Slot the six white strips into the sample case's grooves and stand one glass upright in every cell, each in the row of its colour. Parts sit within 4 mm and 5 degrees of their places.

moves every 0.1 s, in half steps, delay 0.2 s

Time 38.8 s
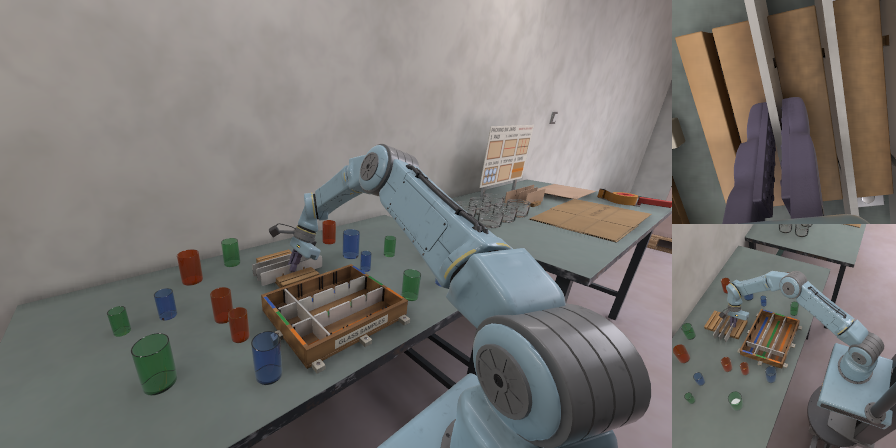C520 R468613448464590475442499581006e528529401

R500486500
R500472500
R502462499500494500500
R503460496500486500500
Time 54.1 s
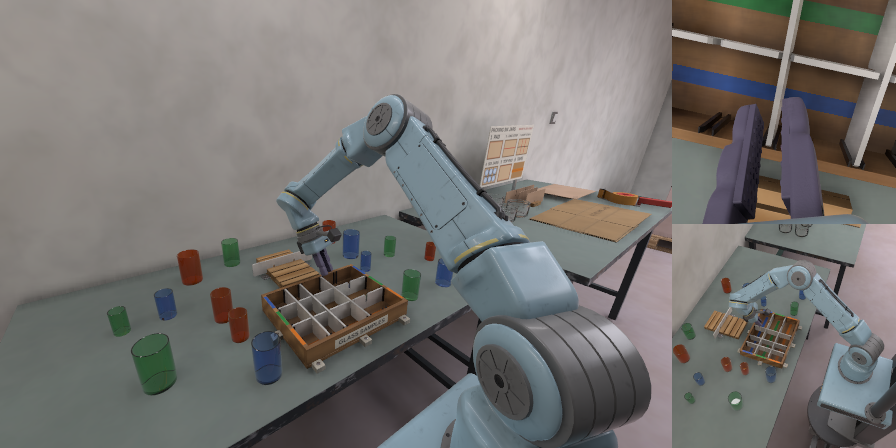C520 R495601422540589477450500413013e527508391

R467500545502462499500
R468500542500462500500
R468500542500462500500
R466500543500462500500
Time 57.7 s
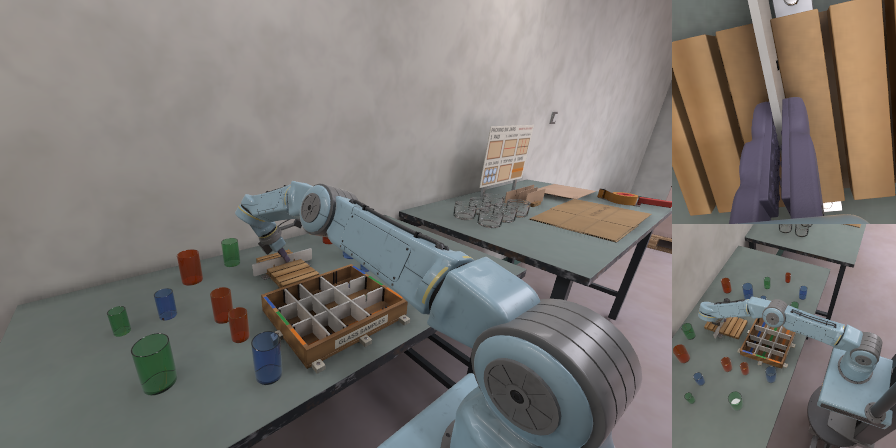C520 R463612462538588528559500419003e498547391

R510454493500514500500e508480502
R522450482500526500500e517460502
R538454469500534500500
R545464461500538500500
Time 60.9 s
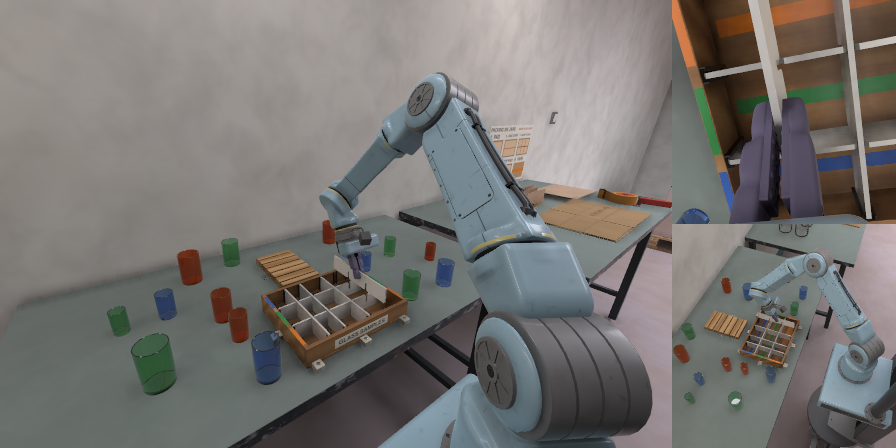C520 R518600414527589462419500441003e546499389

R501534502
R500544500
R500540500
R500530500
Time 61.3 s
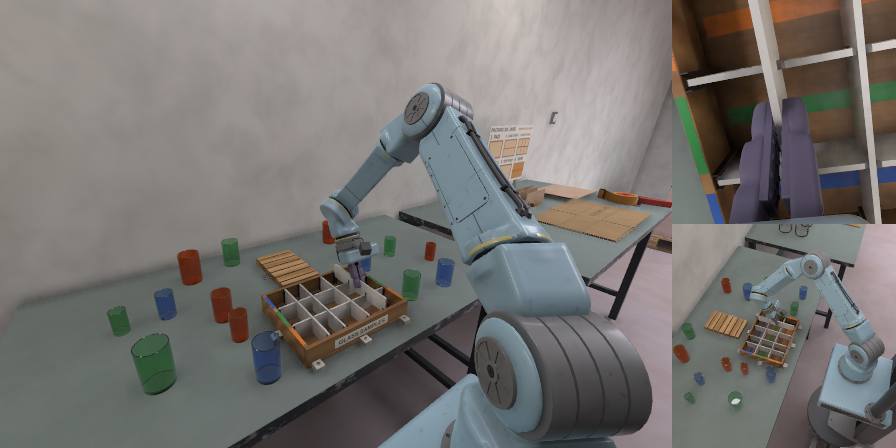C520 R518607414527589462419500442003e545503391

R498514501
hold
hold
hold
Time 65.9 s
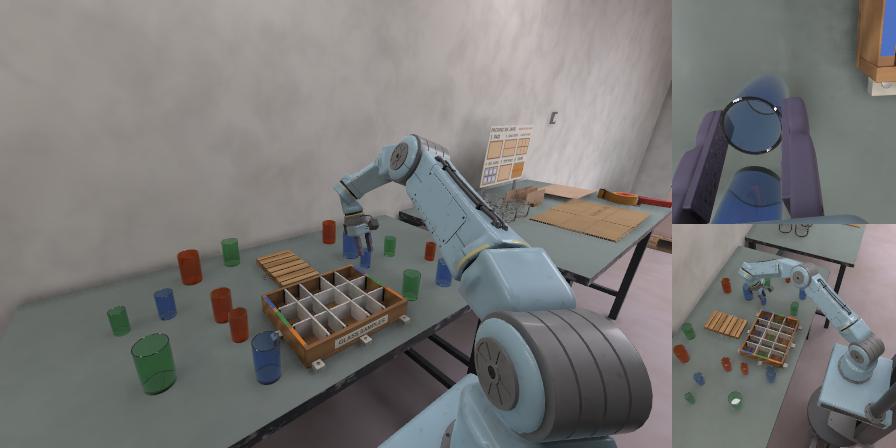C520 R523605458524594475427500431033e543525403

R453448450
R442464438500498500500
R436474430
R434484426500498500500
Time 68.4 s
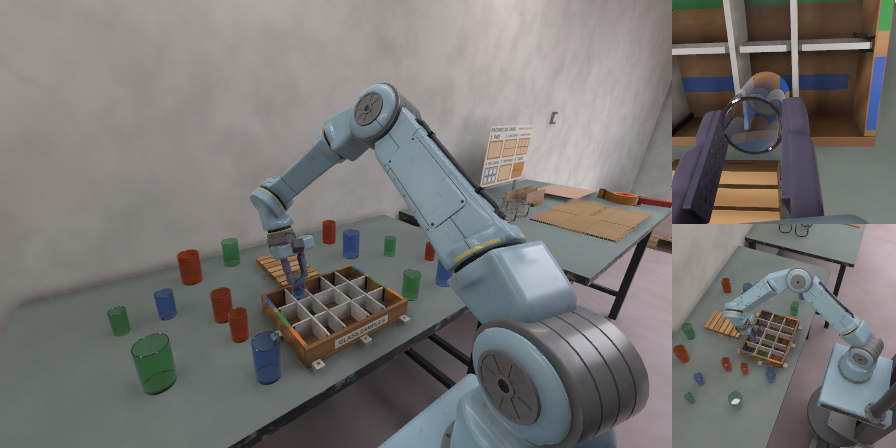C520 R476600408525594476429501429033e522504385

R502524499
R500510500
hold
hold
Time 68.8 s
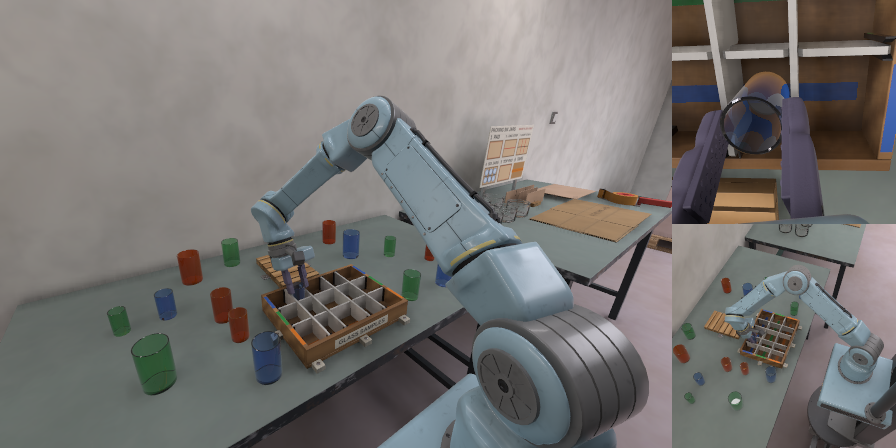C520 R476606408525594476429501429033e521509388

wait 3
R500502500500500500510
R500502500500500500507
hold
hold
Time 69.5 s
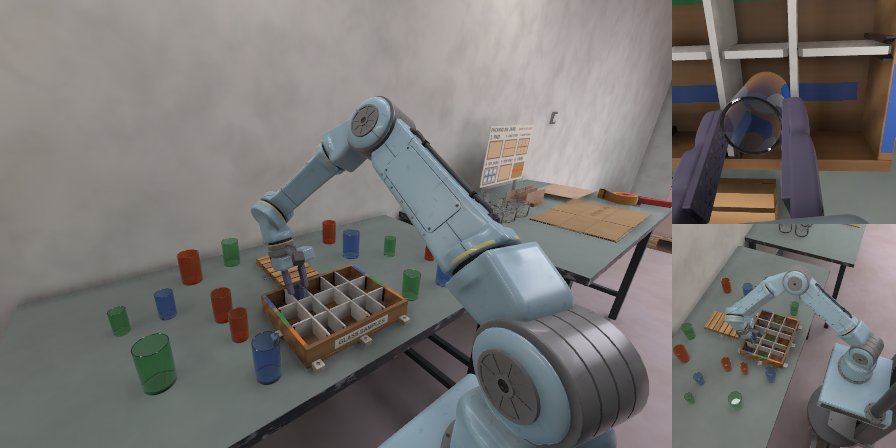C520 R476606408525594476429501429033e521509388

hold
R499488498
R498470496
R503452505500494500500
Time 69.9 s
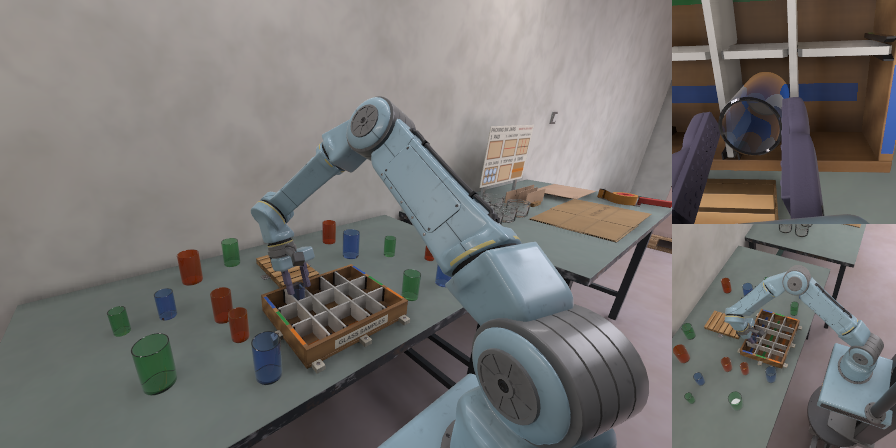C520 R476606408525594476429501429040e521509388

R511444521500488500500
R526448545500482500500
R540458572500476500530
R549472589499472498500
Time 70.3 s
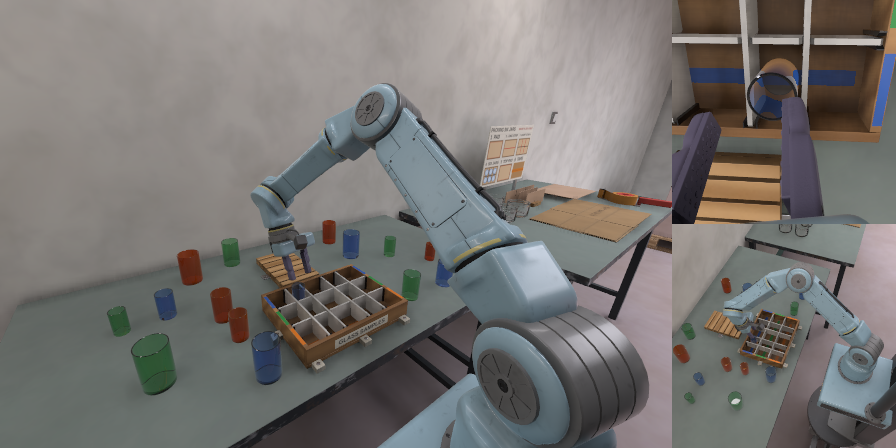C520 R478596411526594478434501425040e522504386

R553484596499468498500
R555494595500466500500e521526527
R556498597501466502500e522530529
R554500598500466500500e517536527
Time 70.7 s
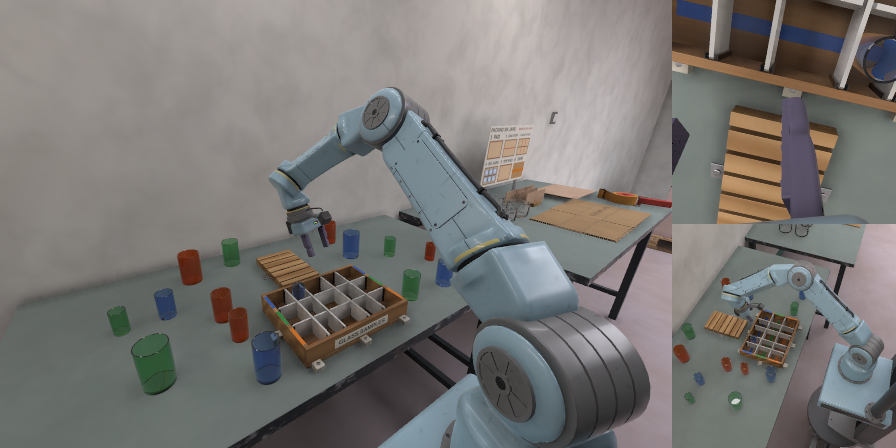C520 R489590430531594484452501412068e526505388

R552500595502466499500
R553502596502466499500
R557502599500466500500
R552506599501468502500
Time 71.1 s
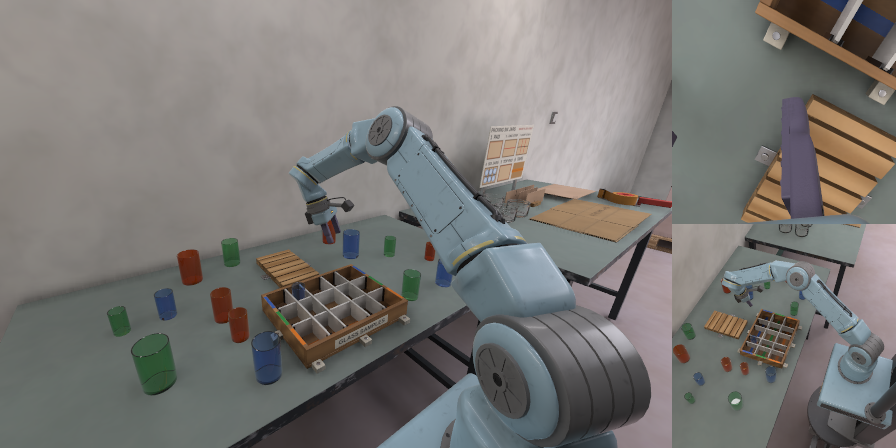C520 R501590451535594492477501403070e530512394

R553508596501470502500
R546512582500476500500
R533518557500484500500
R517516532502490499500
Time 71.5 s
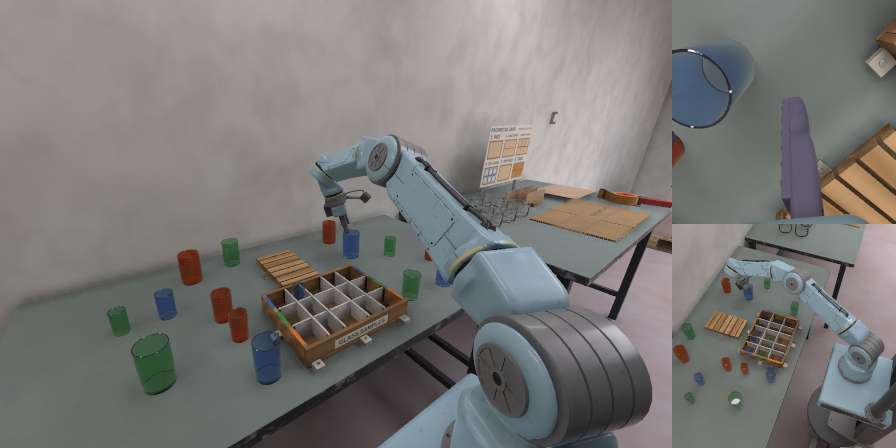C520 R511591470535594499498500400070e531525400

R507506512
R499502503
hold
hold
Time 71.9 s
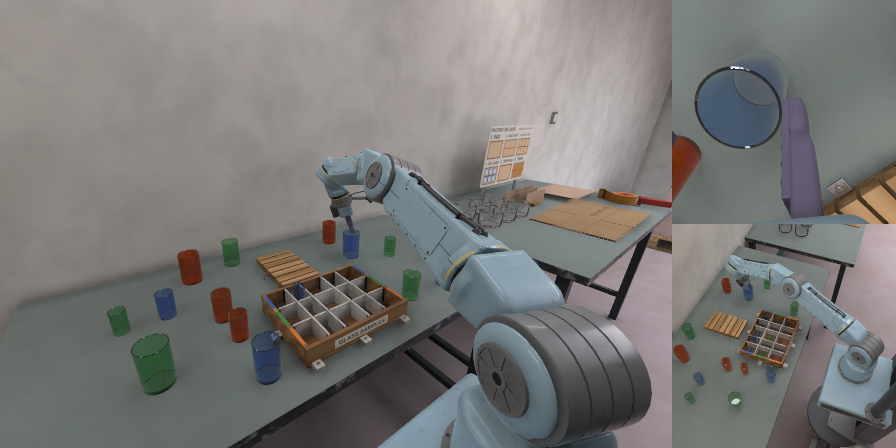C520 R516593478536593502506500400070e531534403

R500508500
R501520502
R501528502
R501528502
R501528502
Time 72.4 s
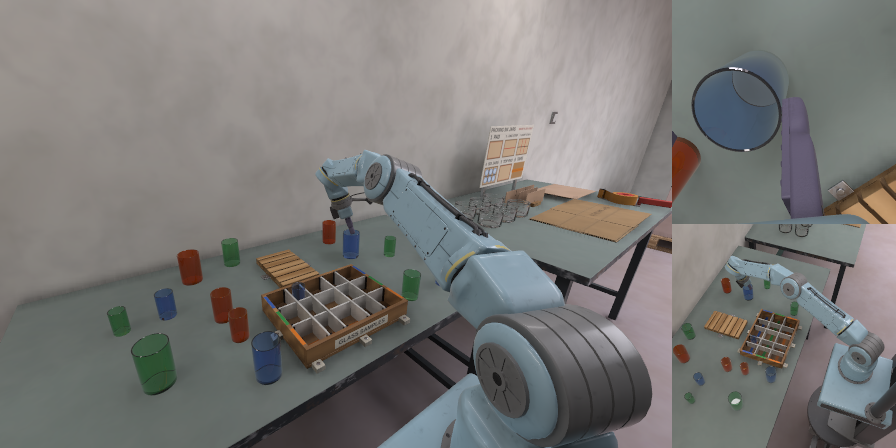C520 R516595478536593502506500400070e530535403

R500528504
R500518504
hold
hold
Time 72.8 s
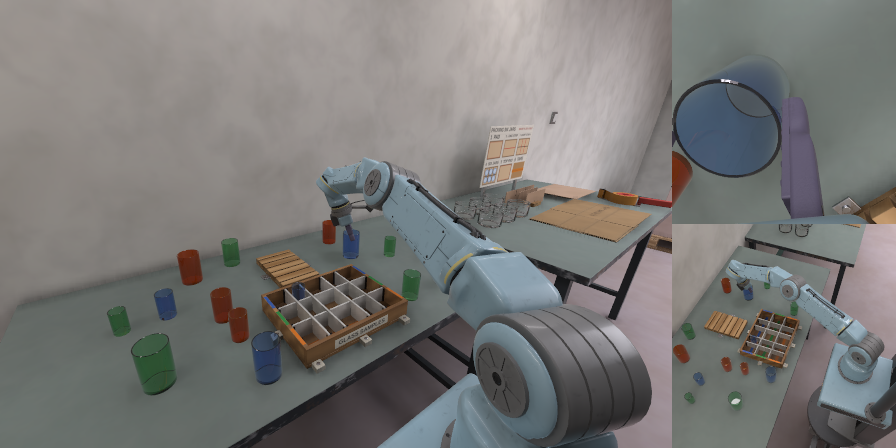C520 R516601479536593502506500400070e530539404

R500500500500500500460
R500500500500500500460
R500500500500500500460
R500500500500500500460
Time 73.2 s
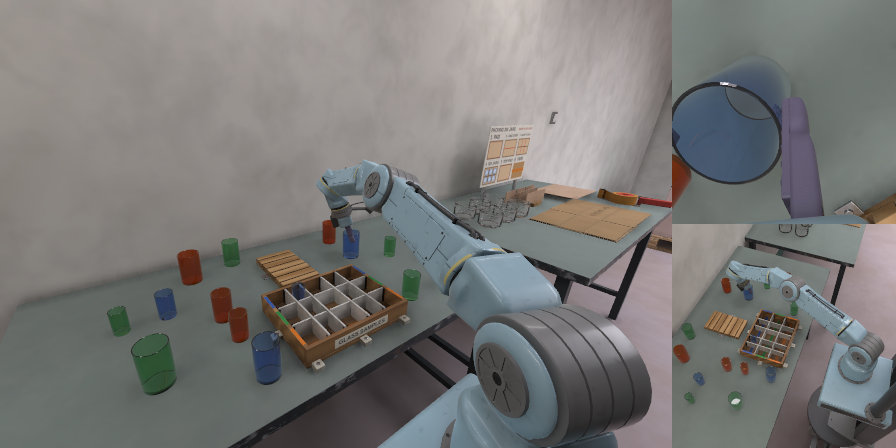C520 R516602479536593502506500400070e530540404

R500500500500500500490
R500500500500500500490
R500496500500500500490
R499482498
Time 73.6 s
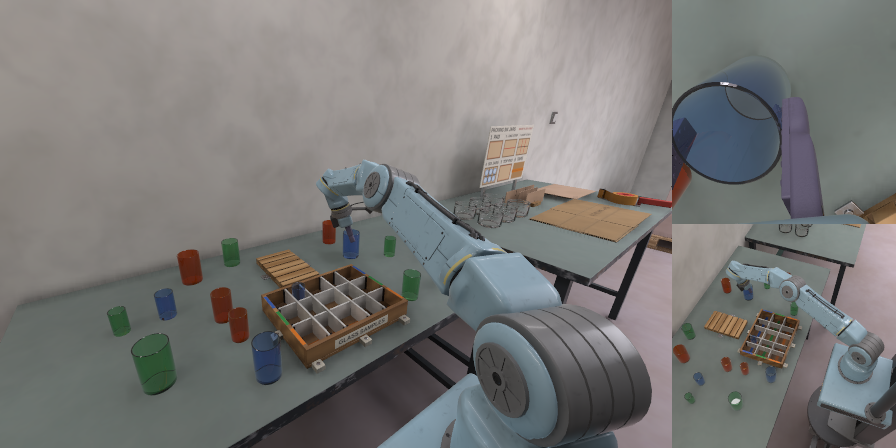C520 R516602479536593502506500400057e530540404

R498462496
R496440488
R491424475500502500500
R484426457500504500500e517418477
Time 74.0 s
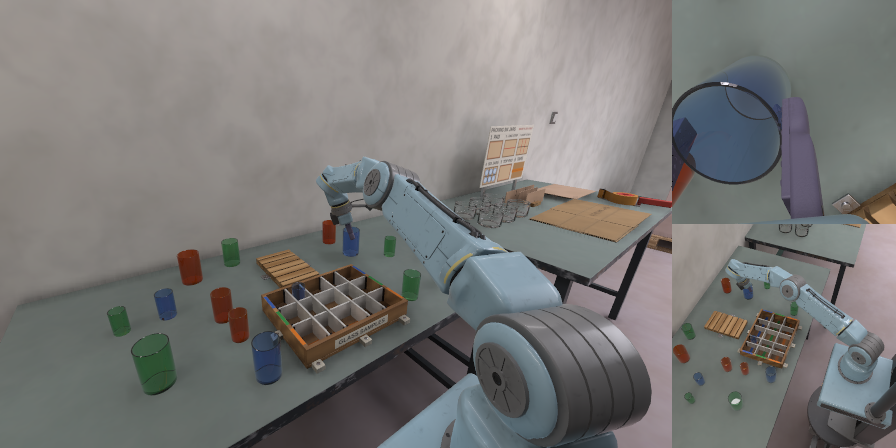C520 R516599479536593502506500400057e530537404

R476438442e521412471
R471454425500502500500
R464466410500504500500
R463478404500504500500
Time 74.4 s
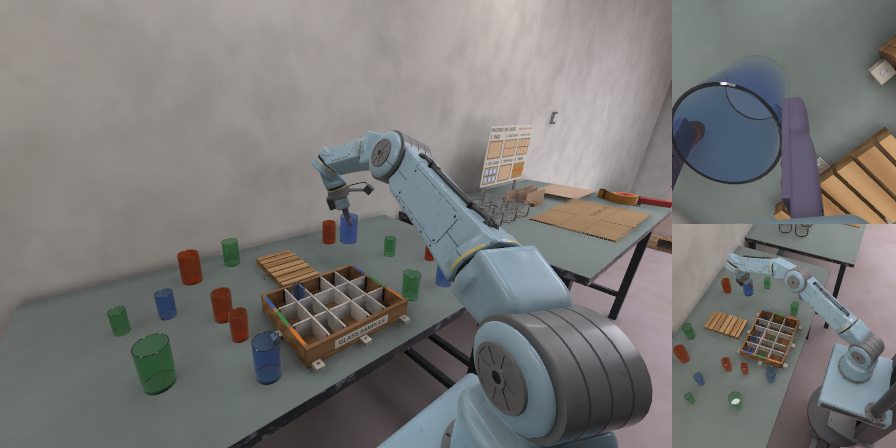C520 R513584470536593502504500400057e533520399

R462488402500504500500
R461494401500504500500
R461498401498504501500
R459502397498504501500e497460465
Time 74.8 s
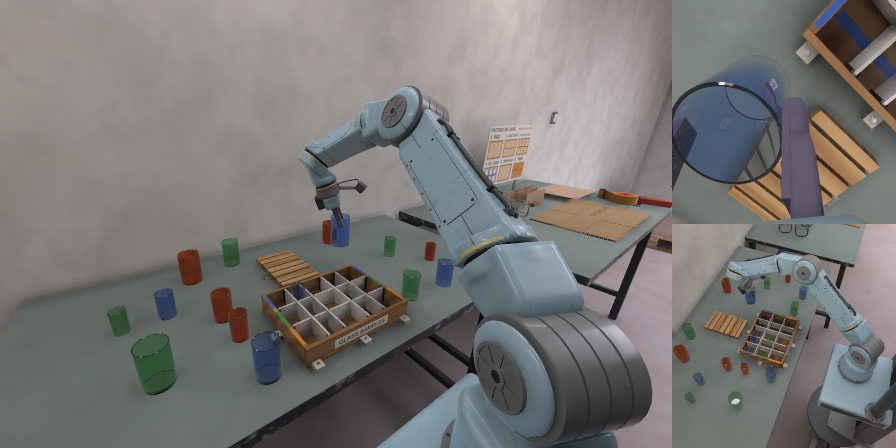C520 R506579453535594501502500400057e535503389

R461502401500504500500e495468469
R462506402499504498500
R466508410500504500500
R472514431
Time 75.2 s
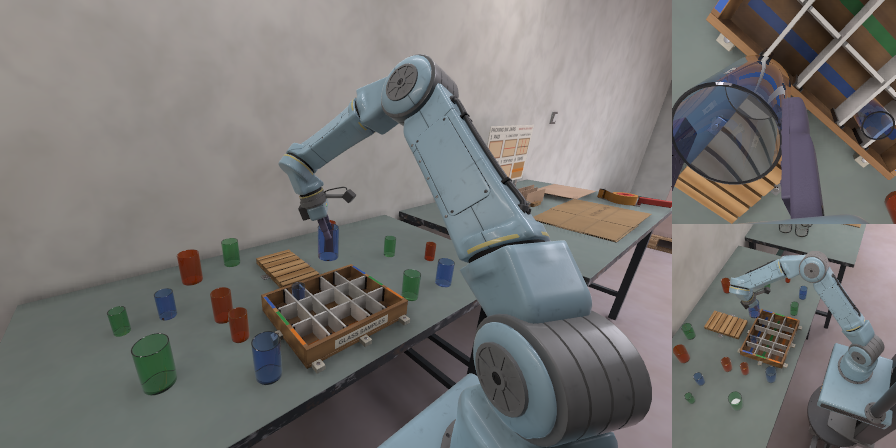C520 R496579428535594499498500400057e534493381

R483516455500502500500
R491510480
hold
hold
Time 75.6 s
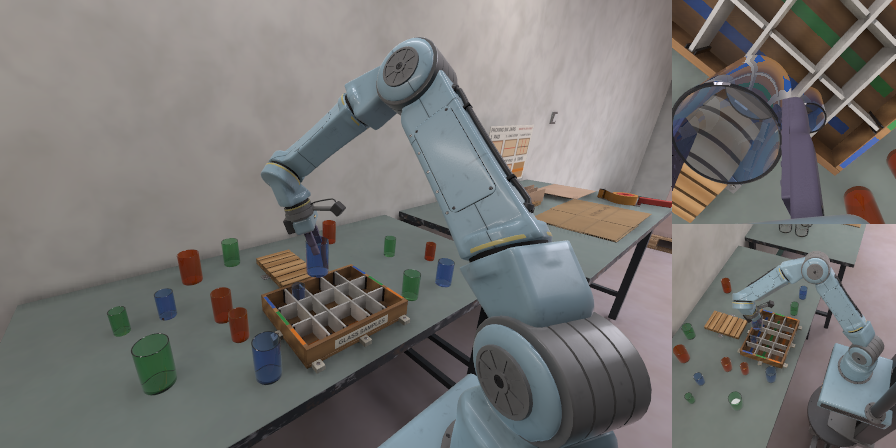C520 R490582412535594499496500400057e531489377

hold
hold
R500502500
R498512501
R498524501
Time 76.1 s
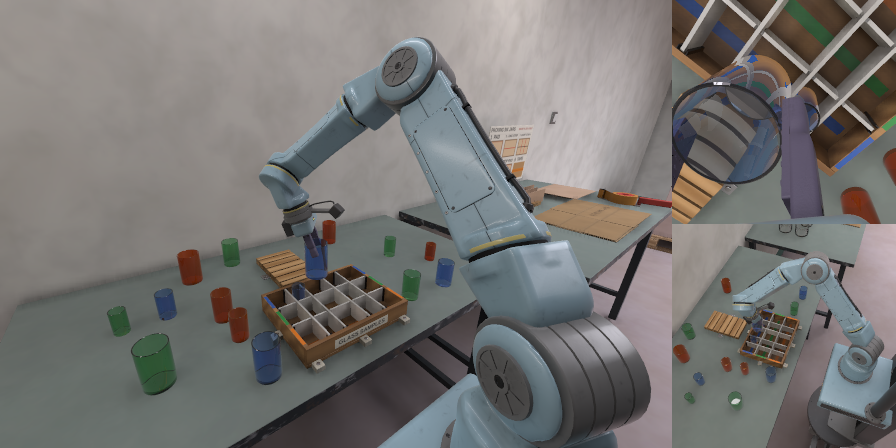C520 R490582411535594499495500400057e531489377

R500534500
R500540500
R500538500
R500534500
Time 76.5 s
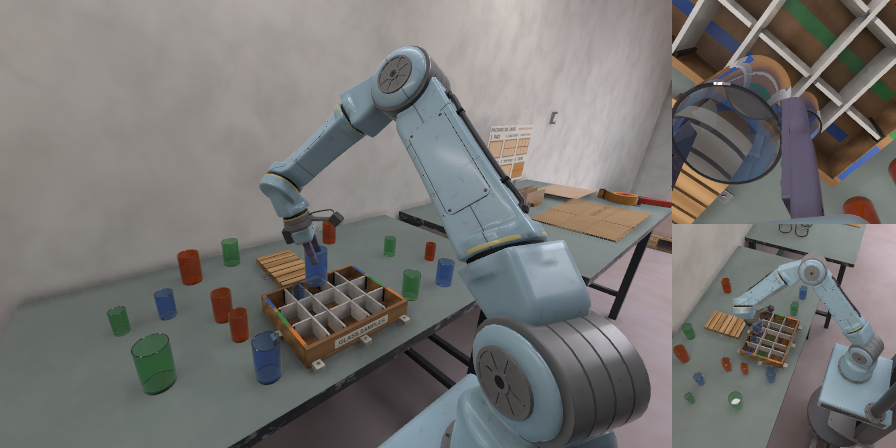C520 R490588411535594499495500400057e530492378

R500536500
R498540501e496526522
R500534500e499522519
R501522502
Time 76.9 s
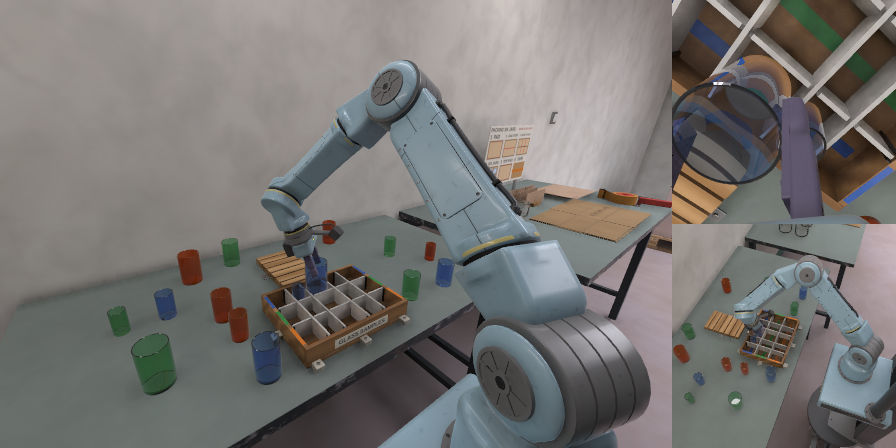C520 R490597411535594499496500400057e528496382

R500510500
hold
hold
R500504500500500500510
R500504500500500500507
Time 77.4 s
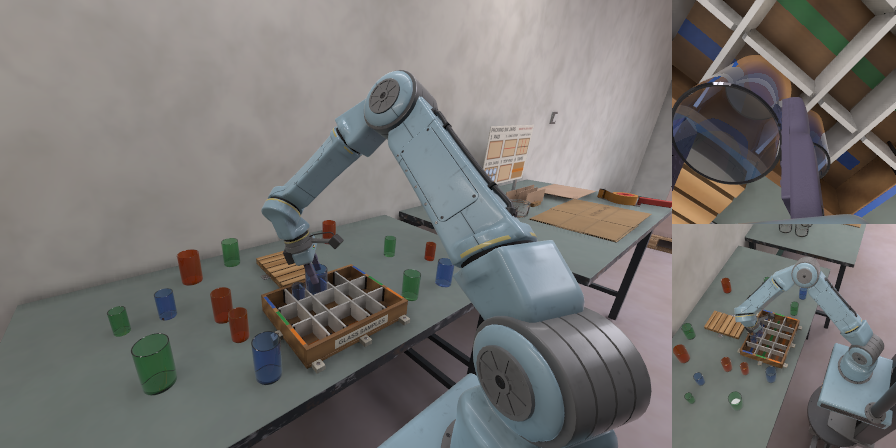C520 R490601412535594499496500400057e528499384

hold
R500500500
R500490500
R499474498
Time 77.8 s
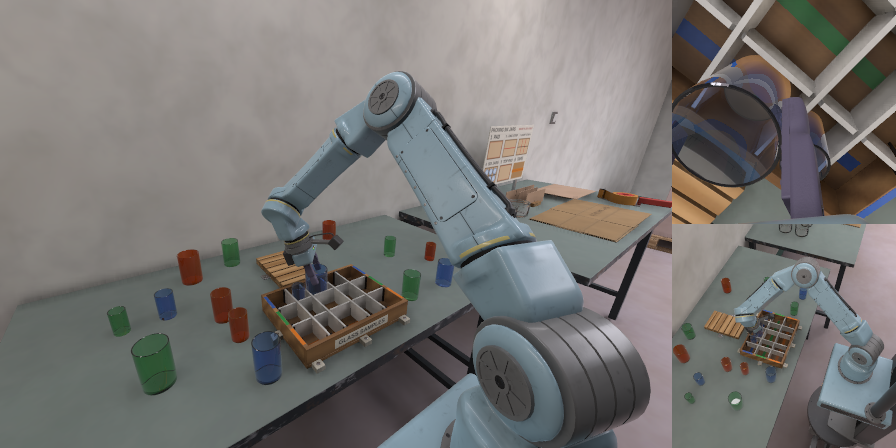C520 R490601411535594499496500400064e528500385

R497460495
R489456492
R467462488
R438472481498502501500
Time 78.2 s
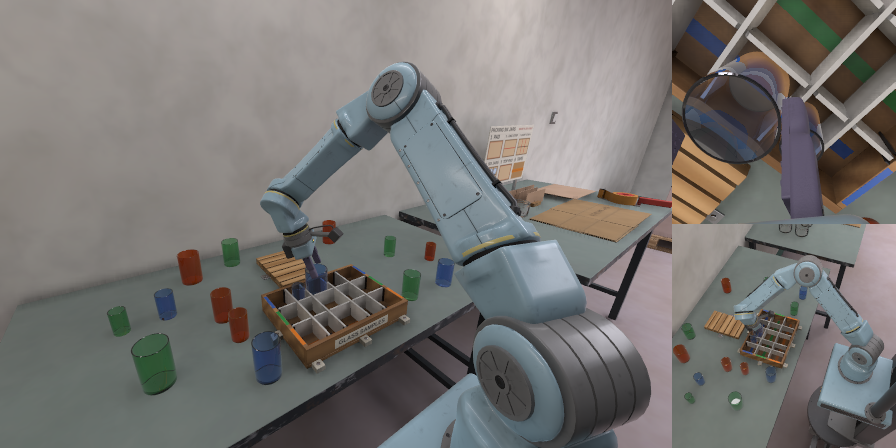C520 R490596411535594499496500400064e528497382

R415482472498502501494
R407490470
R404496467500502500500e434532492
R404500467e434536492
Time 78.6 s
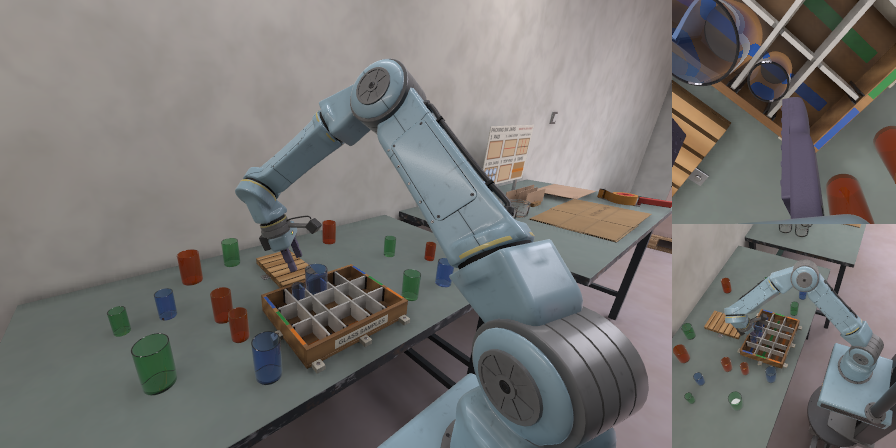C520 R478590407535594498495500400064e522496379

R402502468500502500500e430540487
R402506468500502500500
R407514470500502500500
R413522472500502500500
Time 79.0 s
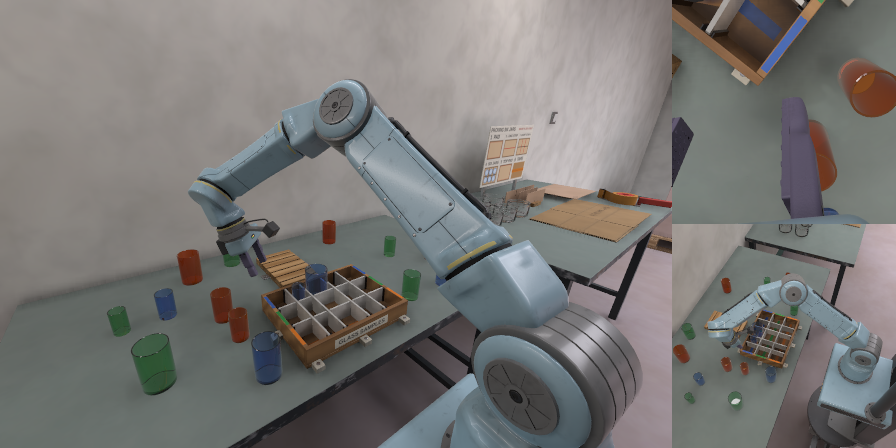C520 R453589399535594498493500400058e507504377

R430530478
R456538485
R482530496
R493514499
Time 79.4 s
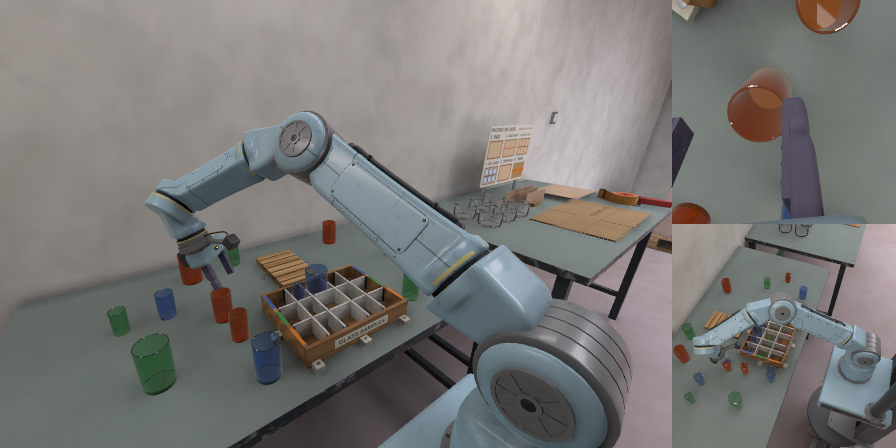C520 R437594394535594498492500400058e491515372

R500502500500502500500
hold
hold
hold
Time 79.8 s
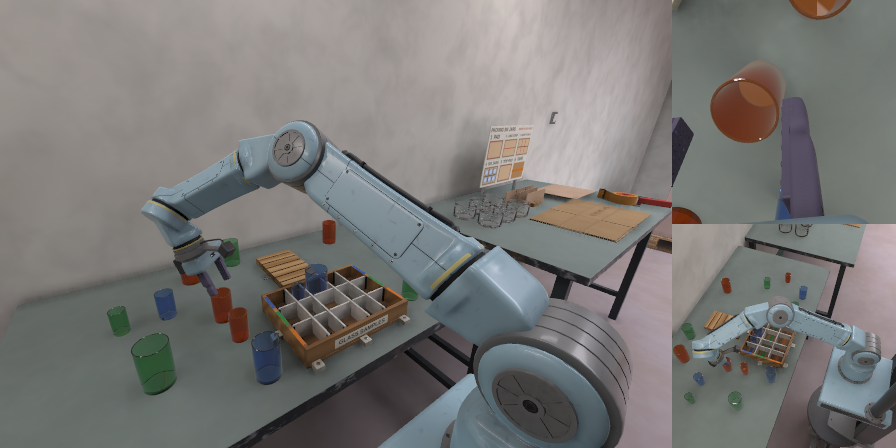C520 R435598393535594497492500400058e489518372

R496514502
R496526505
R497530504
R500528504
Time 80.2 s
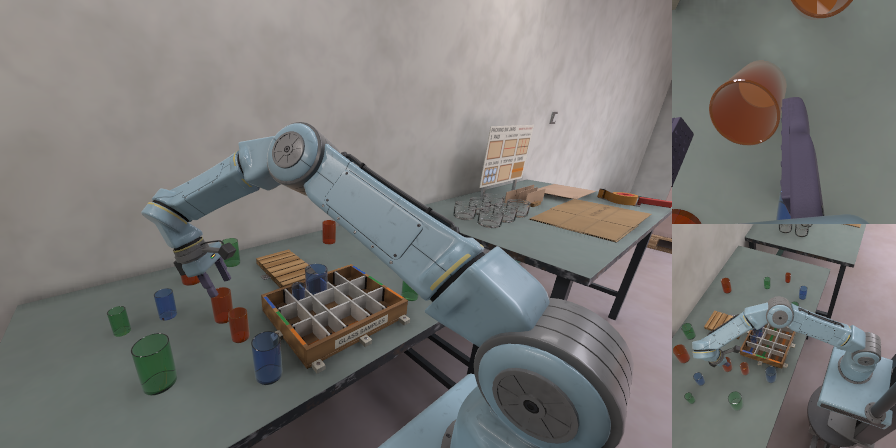C520 R434600394535594497492500400058e489519372

R500528504
R499524503
R500514500
R500504500
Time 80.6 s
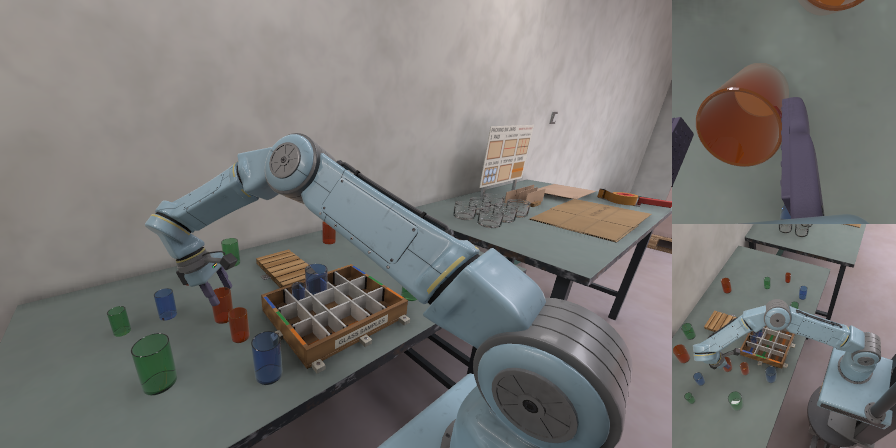C520 R434606395535594497492500400058e487523373

hold
R500500500500500500460
R500500500500500500460
R500500500500500500460
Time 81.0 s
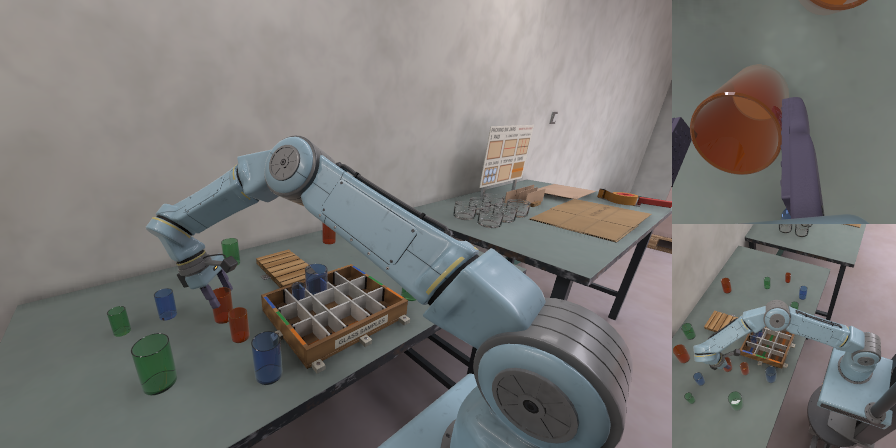C520 R434607395535594497492500400058e487524373

R500500500500500500460
R500500500500500500490
R500500500500500500490
R500496500500500500490e506502506
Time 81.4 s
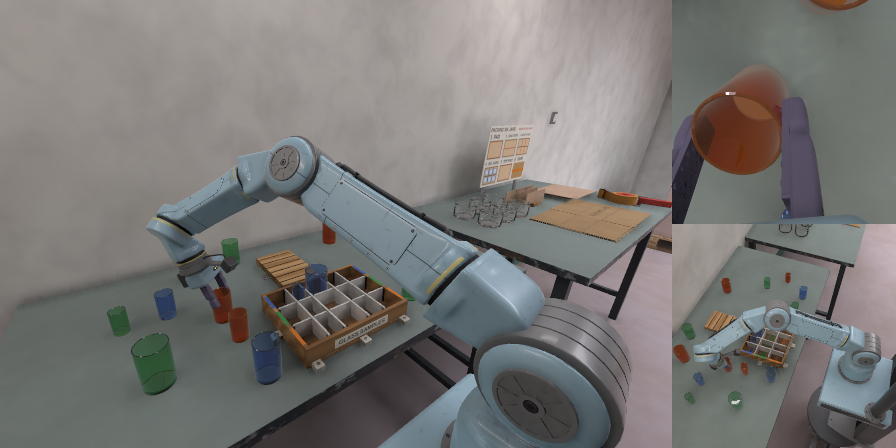C520 R434607395535594497492500400045e487524373

R500482500
R503462501
R505432497500498500500
R515414494
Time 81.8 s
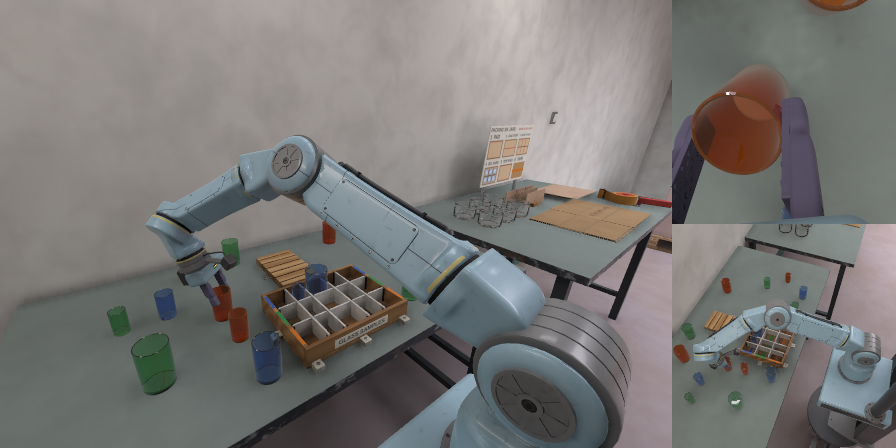C520 R434604395535594497492500400045e488524374

R537422485500498500500
R558440474500498500500
R578468463500496500500
R593488458e573430502
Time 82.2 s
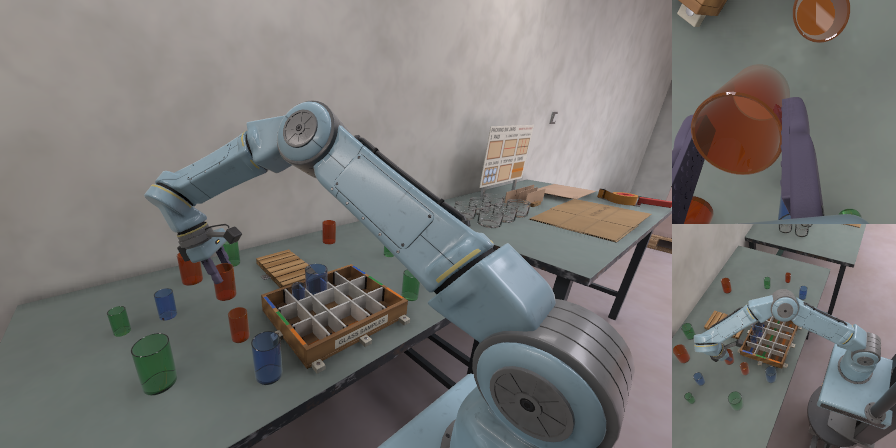C520 R440588392535594498493500400045e493511371

R598498455499496498500
R597500458
R597502456500496500500
R599504457
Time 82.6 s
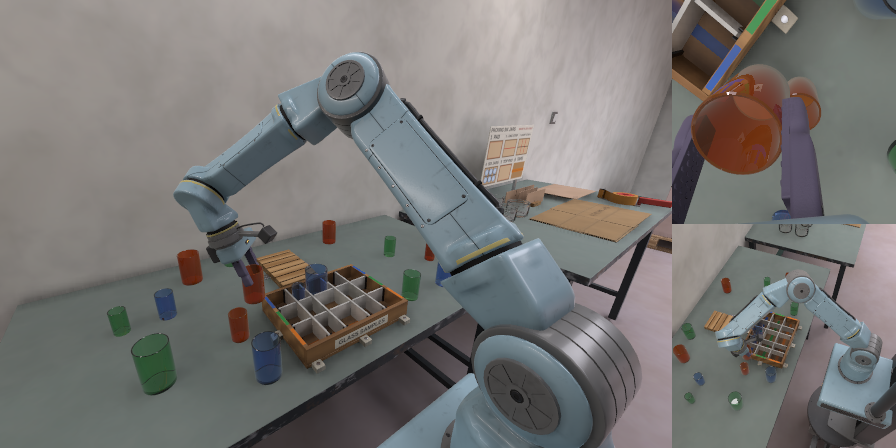C520 R458585384535594498495500400045e509495371

R599510457500496500500
R591514459e551466485
R570522470
R543524482
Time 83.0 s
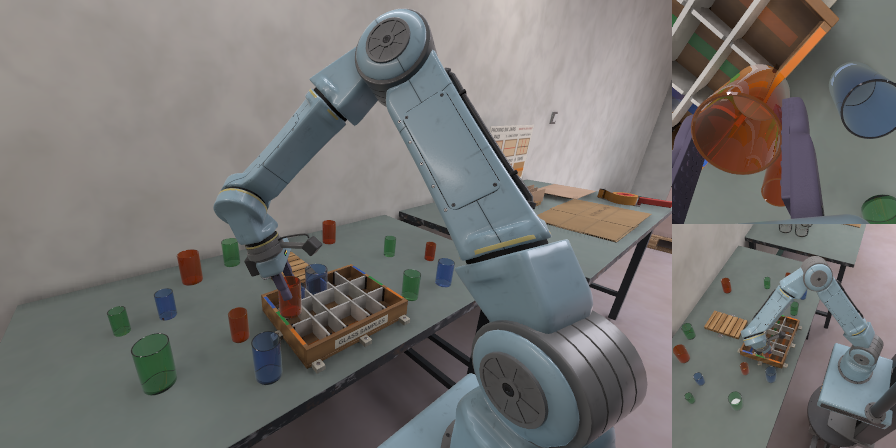C520 R479586375535594499498500400045e522484366

R520516491499498498500
hold
R500500500
hold
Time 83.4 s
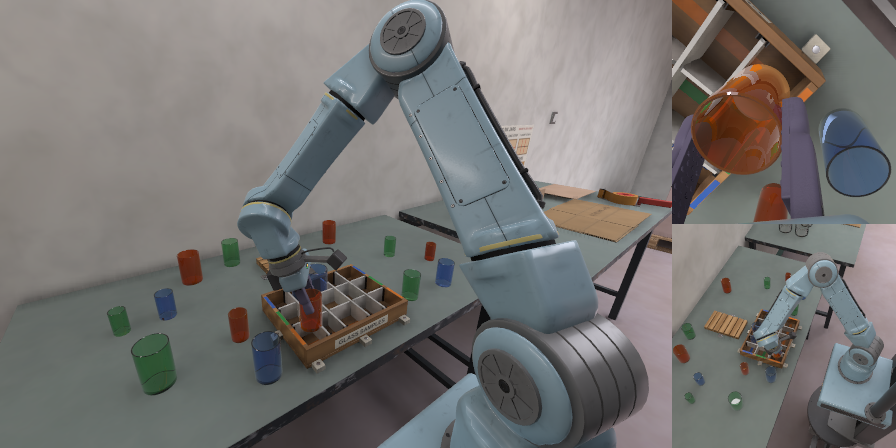C520 R490591370535594499499499400045e527482365

R498502501
R496512502
R495524503
R496530502
R498530501503500501500
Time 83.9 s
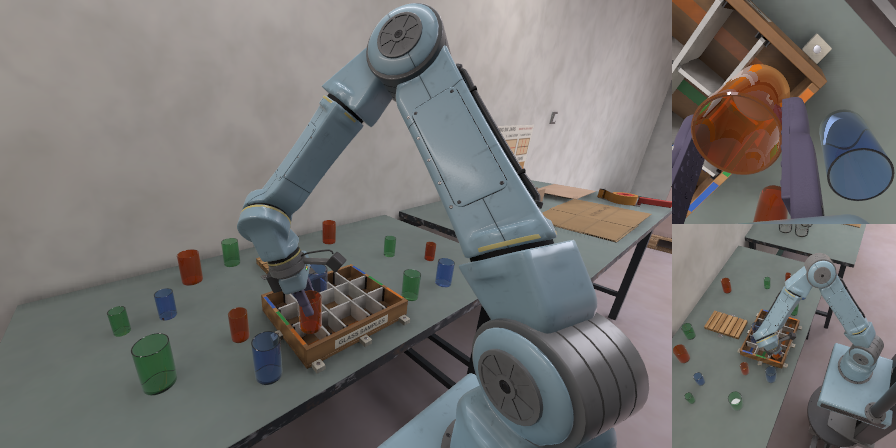C520 R490593370535594499499499400045e526482366

R500538500
R499544498
R500538500
R500524500
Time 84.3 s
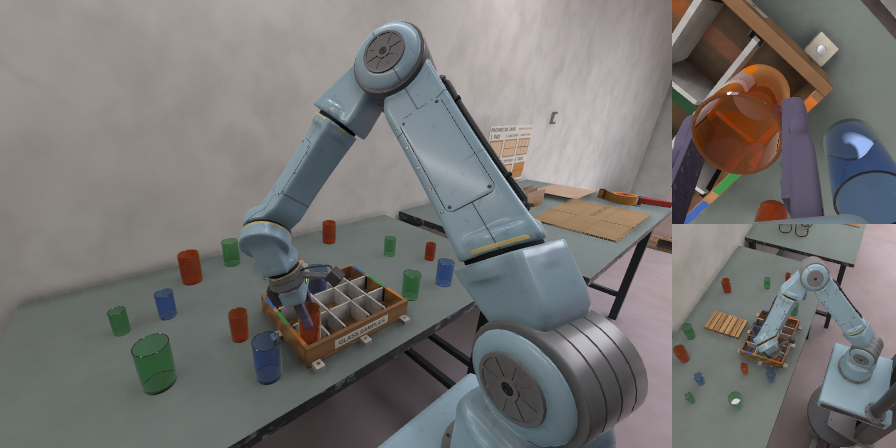C520 R490600370535594500499500400045e522487369

R500510500
hold
hold
R500504500498500501510
R500504500498500501507
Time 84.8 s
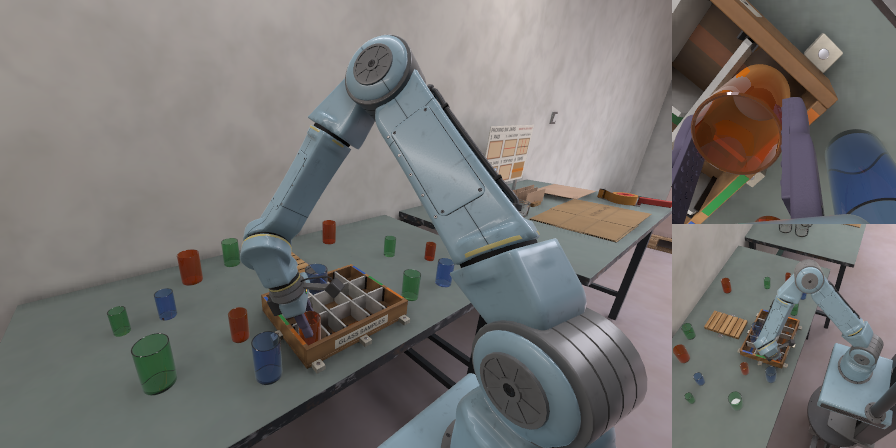C520 R490605370535594500499500400045e519490372

hold
hold
R500490500
R499476498
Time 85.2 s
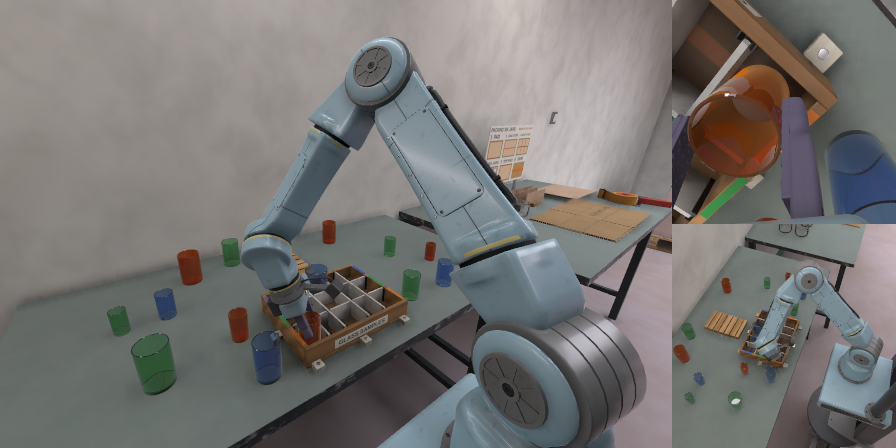C520 R490605370535594499499500400052e519490372

R497462495
R494452492
R480456479e507480478
R459470456500498500500e483492480
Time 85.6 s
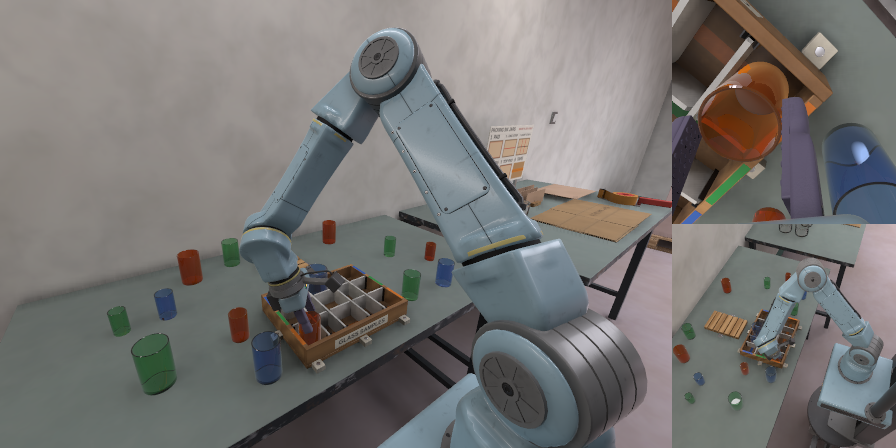C520 R489600369535594499499500400052e521487370

R442486442500496500512e460504480
R434496435500496500500e449514481
R443504444
R458512459500498500500
